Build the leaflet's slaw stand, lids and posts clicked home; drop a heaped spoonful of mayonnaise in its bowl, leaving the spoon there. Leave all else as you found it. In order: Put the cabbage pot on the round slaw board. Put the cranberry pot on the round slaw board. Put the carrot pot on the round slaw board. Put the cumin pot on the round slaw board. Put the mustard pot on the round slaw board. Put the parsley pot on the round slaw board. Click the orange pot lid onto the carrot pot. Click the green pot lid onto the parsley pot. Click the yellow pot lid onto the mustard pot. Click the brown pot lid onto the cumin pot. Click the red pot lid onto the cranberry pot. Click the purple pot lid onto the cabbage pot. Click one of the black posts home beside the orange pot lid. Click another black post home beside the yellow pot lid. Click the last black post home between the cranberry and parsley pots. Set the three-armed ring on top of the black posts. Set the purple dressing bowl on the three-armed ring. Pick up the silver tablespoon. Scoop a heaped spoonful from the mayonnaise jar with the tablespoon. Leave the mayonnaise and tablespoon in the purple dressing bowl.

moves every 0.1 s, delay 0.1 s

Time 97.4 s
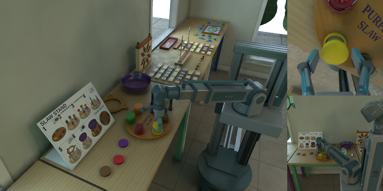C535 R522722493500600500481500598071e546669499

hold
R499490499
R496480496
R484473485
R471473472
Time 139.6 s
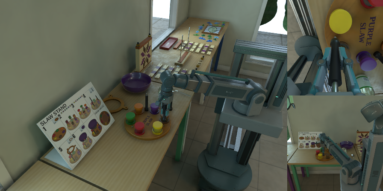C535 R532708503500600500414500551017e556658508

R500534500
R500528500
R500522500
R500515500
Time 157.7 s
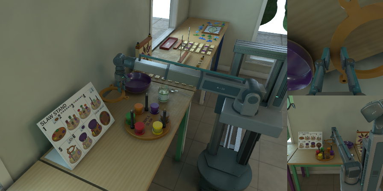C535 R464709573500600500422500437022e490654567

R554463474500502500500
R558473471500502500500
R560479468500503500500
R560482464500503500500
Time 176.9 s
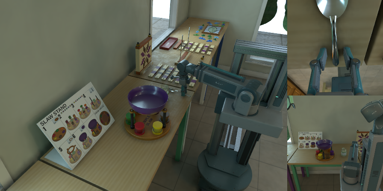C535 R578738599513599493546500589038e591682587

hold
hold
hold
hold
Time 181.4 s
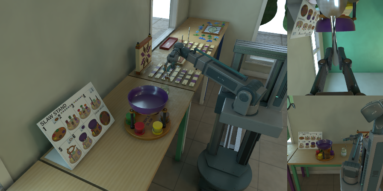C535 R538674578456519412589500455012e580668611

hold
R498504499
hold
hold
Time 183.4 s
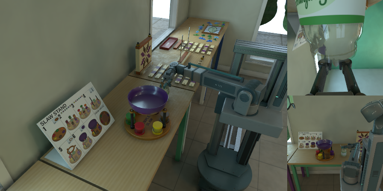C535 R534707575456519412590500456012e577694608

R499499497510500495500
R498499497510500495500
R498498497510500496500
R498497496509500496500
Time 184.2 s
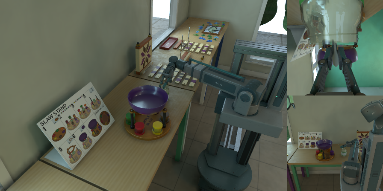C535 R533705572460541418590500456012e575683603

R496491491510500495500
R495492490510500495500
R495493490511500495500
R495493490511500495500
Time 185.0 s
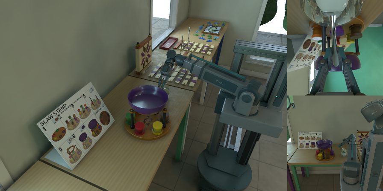C535 R530700566466565432590500456012e569667591

R495490489512500494500
R495488489512500494500
R495486490513500494500
R496482491512500494500
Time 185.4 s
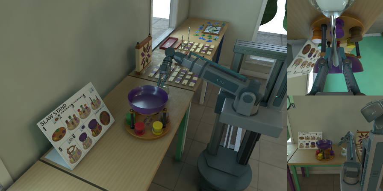C535 R528696562471576441590500456012e566659584

R497479493511500495500
R498483495507500496500
R499490498504500498500
hold
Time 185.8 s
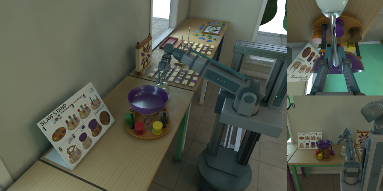C535 R527691561475582449590500456012e563651579

hold
hold
hold
hold
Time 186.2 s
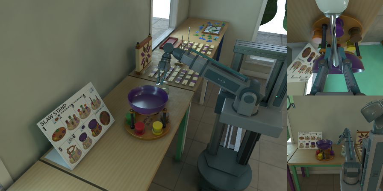C535 R527690561475583450590500456012e563651579

hold
hold
hold
hold
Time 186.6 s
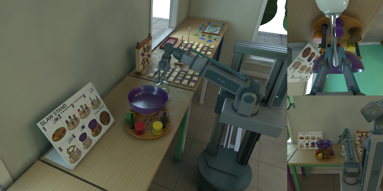C535 R527690561475583449590500456012e563651579

hold
R499489498
R498477496
R494460486
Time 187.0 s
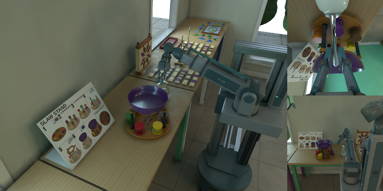C535 R527689560475583450590500456012e563651579

R489450476
R483448462
R478452452
R475459445
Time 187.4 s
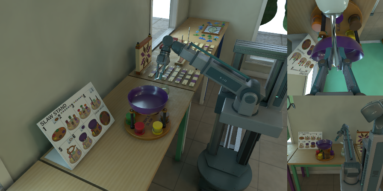C535 R524674552475583450590500456012e560639573

R473466441497500501500
R473472441491500504500
R474476443484500508500
R475479445479500511500
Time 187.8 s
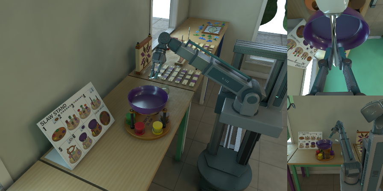C535 R514662531473578444590500456012e551629558

R475480446477500512500
R476480447476500512500
R477481450476500512500
R484486466475500512500
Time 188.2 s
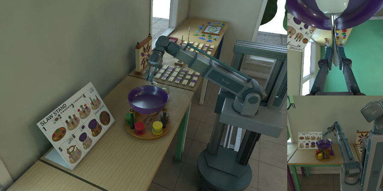C535 R506656514464558427590500456012e549633551

R493492485475500512500
R504500508475500512500
R512506524476500512500
R516509533476501512500
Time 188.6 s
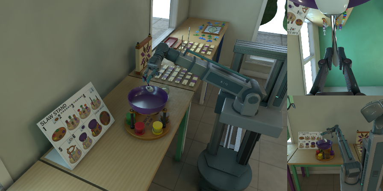C535 R505654511459535416590500456012e550641553

R518510536477501512500
R518510537477500511500
R518510537477500511500
R518511538476500511500
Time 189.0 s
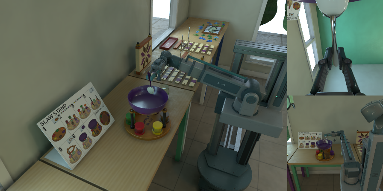C535 R511658524456503410590500456012e559662567

R518512538477500512500
R519515539478500511500
R519519539479500510500
R518519537483500508500
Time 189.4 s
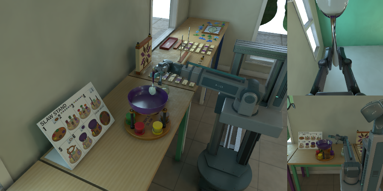C535 R517663537458475413590500456012e564679576

R517516533487500506500
R513507525493500504500
R509497517
R505489510
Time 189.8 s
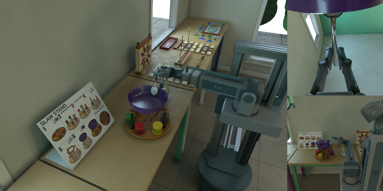C535 R522666546459463417590500456012e567687581

R502483505501500500500
R499480499503500498500
R496478493505500497500
R492480484508500496500
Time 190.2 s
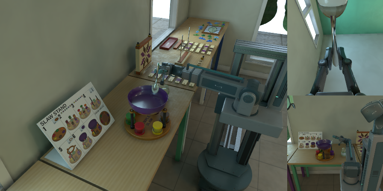C535 R522661547459465416590500456012e567683582

R488483475510500495500
R485487470511500495500
R485489470511500495500
R490493478508500496500
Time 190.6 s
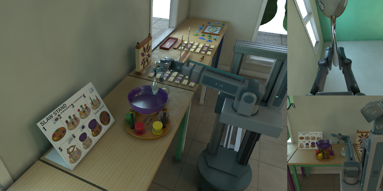C535 R518655538457478412590500456012e564671577

hold
hold
hold
hold
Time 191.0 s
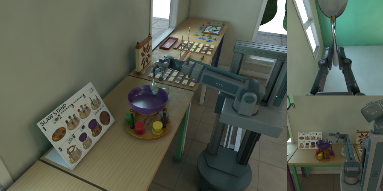C535 R517654535457482412590500456012e563668575

hold
hold
hold
hold
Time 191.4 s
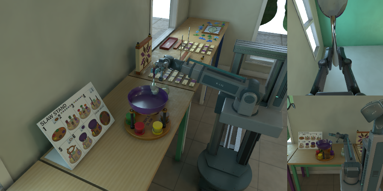C535 R517654535457482412590500456012e563668575

hold
hold
hold
hold
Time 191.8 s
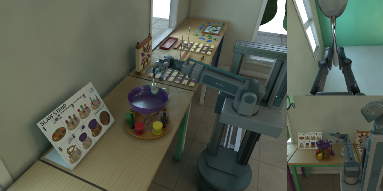C535 R517654535457482412590500456012e563668575

hold
R498501496503502499500
R495503492507504497500
R492505486512507494500
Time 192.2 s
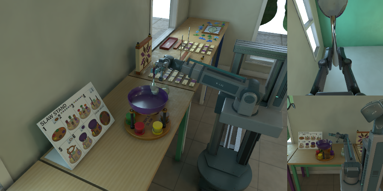C535 R516655534455485412589500455012e564668574

R490507482515510491500
R489508478518512489500
R489508476519512488500
R488509476519512487500
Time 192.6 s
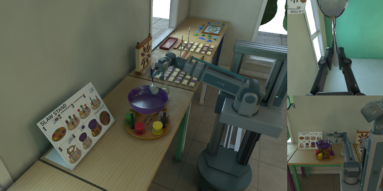C535 R513657527445507417584500445012e566660566

R488509477518512487500
R488509477518513486500
R488509478518513485500
R488511479517512485500
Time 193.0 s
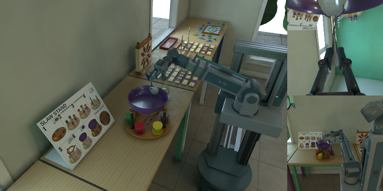C535 R509660521438529427577500436012e567653558

R488514483517512484500
R489519487517511483500
R489524491517511482500
R490526494516510482500
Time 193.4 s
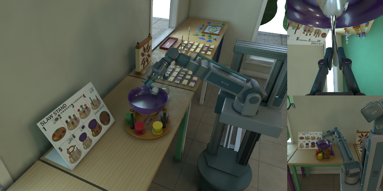C535 R505665515437552442568500426012e565645546

R490527495516510481500
R490528495515509481500
R490528495515509480500
R490528495514509480500
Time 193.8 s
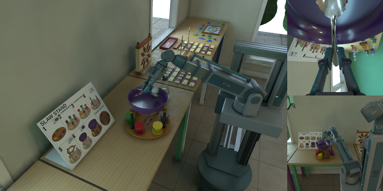C535 R502675513447575462558500419012e555642534

R490528495514510479500
R491528495513509479500
R492529496513508479500
R495530498512505479500
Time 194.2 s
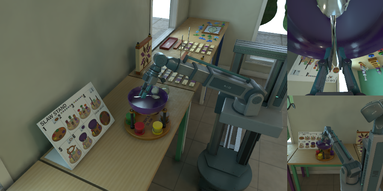C535 R499684511463590479550500413012e543642524

R498531499511503480500
R500528500510502482500
R501524500508501486500
R501515500505500491500
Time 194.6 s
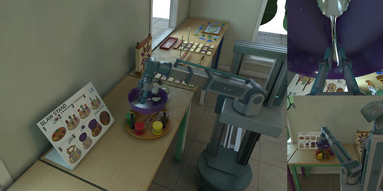C535 R498693511480597489547500412012e534644520

hold
R500502500501500498500
R500501500
hold
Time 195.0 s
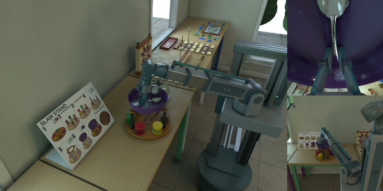C535 R498695511486599493547500412012e530646517

hold
hold
R500500500500500500522
hold
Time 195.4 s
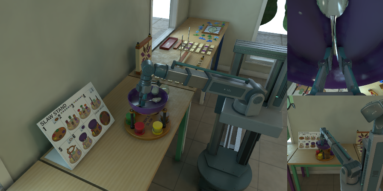C535 R498696511486599493547500412012e530646517

hold
hold
hold
hold
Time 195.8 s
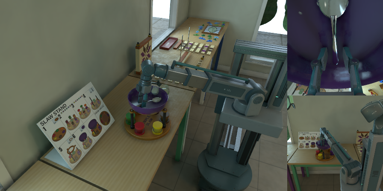C535 R498696511486599493547500412034e530646517

hold
hold
R500492500
R500482500
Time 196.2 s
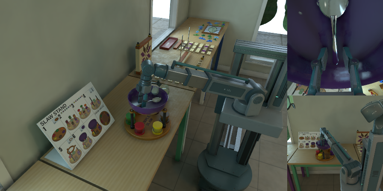C535 R498695511486599493547500412034e530646517

R500467500
R502455500500500500507
R509448501501500500500
R519447502502500500526
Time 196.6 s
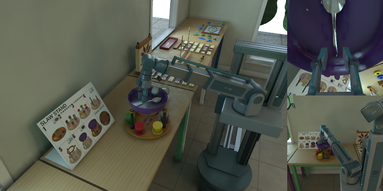C535 R499683511486599493547501412037e530635517

R532453503504500500500
R541462504504501500500
R541473505504501500500
R535482504
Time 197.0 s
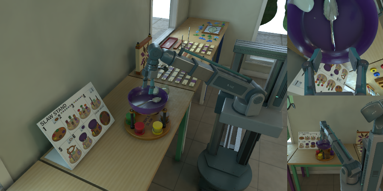C535 R510669512486599497547504412060e540624516

R522491503
R511496501
hold
hold
